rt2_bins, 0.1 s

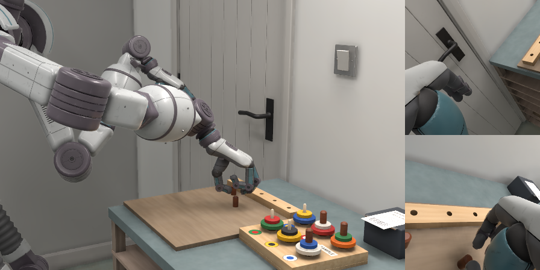R 758 -188 50, -1 -1 -100, 98 -22 0, 10, tips 24 36 133, 26 80 135, 9 54 93. L 561 217 207, 1 0 -100, -100 0 -1, 119, tips 21 13 152, 30 -130 154, 6 -130 154. Base. Camera 634 -1710 571, 2 97 -22, 100 -2 0

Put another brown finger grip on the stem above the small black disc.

0 127 128 123 128 128 128 232 128 128 128 128 128 128 128 128 128 128 128 128 128 128 128 0 128 128 128 128 128 128 128 128 128 128 128 128
